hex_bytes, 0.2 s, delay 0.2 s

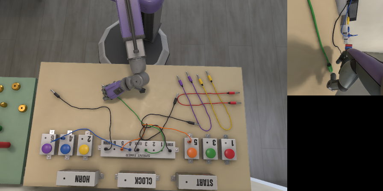R -185 1097 292, -55 71 45, -64 0 -77, 17, tips 17 23 104, 17 72 106, 6 36 87, -9 32 79, -18 32 70. Base. Camera 1120, 0 97 23, 100 0 0

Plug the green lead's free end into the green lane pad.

82C810839800800800DBA81082180080E7CC801800800800800800800800800800800800800
